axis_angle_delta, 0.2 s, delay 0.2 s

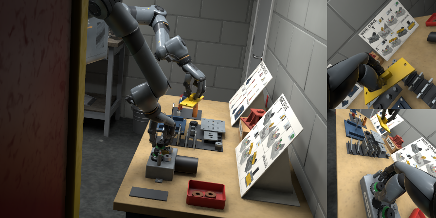R 482 -125 938, 1 0 -100, 56 83 0, 33, tips 16 22 124, 26 71 125, 6 71 125, -13 40 66. L 507 191 1045, 0 0 -100, -100 5 0, 7, tips 17 -34 123, 24 -57 125, 6 -57 124, -14 -43 56. Base. Camera 928 -1528 1534, -29 91 -30, 94 33 10

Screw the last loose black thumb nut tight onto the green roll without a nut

right position: 0.1 0.0 -0.2; rotation: 0.02 0.19 0.98 2.7; gripper: 3.3; thumb: 0.0 0.0 0.0; index: 0.0 0.0 0.0; middle: 0.0 0.0 0.0; ring: 0.0 0.0 0.0
left position: 0.0 0.0 0.0; gripper: 0.0; thumb: 0.6 -3.9 -2.0; index: -0.2 2.3 -1.1; middle: 0.0 1.8 -1.0; ring: 0.0 0.0 0.0
base: 0.0 0.0 0.0
